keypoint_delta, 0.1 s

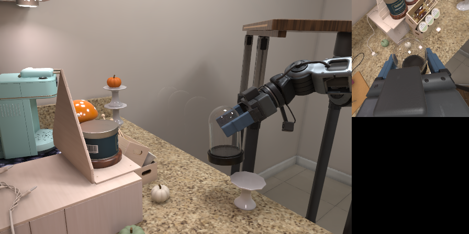R 131 227 644, -83 56 -6, -1 9 100, 80. Camera 420, 1 31 95, 100 -2 0

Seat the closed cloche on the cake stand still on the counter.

R521506477503506510507508490
